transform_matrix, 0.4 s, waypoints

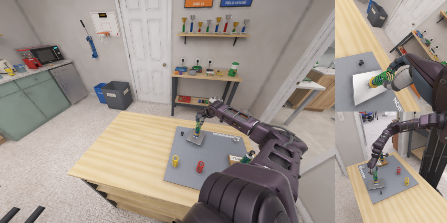R 368 -566 164, -3 3 -100, 87 -50 -4, 26, tips 12 20 104, 20 58 105, 6 59 106, -8 35 51, -18 34 45. Base. Head -42 38. Camera 114 -62 673, 58 -52 -62, -67 -74 0
matrix: 0.497 0.867 -0.030 0.368 0.868 -0.496 0.034 -0.566 0.015 -0.043 -0.999 0.164; gripper: 0.026; thumb: 0.012 0.020 0.104; index: 0.020 0.058 0.105; middle: 0.006 0.059 0.106; ring: -0.008 0.035 0.051; little: -0.018 0.034 0.045
base: 0.000 0.000 0.000
head: -0.732 0.667

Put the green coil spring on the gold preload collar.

matrix: 0.497 0.867 -0.028 0.367 0.867 -0.496 0.033 -0.566 0.015 -0.041 -0.999 0.138; gripper: 0.011; thumb: 0.013 0.025 0.103; index: 0.020 0.055 0.105; middle: 0.005 0.055 0.105
